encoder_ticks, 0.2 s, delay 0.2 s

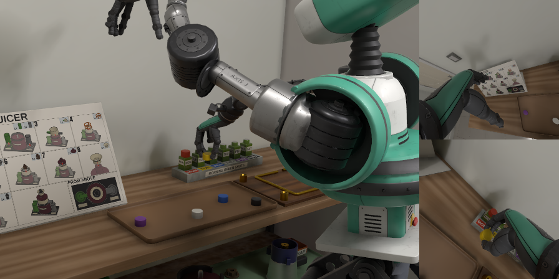R joints 89 67 -94 94 57 -53 52, 587 -369 100, -1 0 -100, 98 -22 -1, 21, tips 15 28 124, 24 65 126, 6 63 125, -9 41 58, -21 40 52. L joints 113 -1 -52 52 50 -104 41, 596 -13 493, 0 0 -100, -100 0 0, 96, tips 15 12 123, 21 -106 124, 4 -106 125, -13 -107 122, -28 -104 102. Torso joints 246. Base. Camera -231 1146 637, 46 -85 -27, -87 -48 4
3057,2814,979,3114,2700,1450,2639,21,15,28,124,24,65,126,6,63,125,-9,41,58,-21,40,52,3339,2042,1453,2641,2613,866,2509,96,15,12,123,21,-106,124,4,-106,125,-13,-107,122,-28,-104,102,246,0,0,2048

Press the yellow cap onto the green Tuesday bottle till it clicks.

3056,2703,1012,2839,2776,1471,2527,6,18,47,118,22,53,123,6,55,122,-10,42,57,-21,41,52,3339,2042,1454,2642,2613,866,2510,96,15,12,123,21,-106,124,4,-106,125,-13,-107,122,-28,-104,102,246,0,0,2048
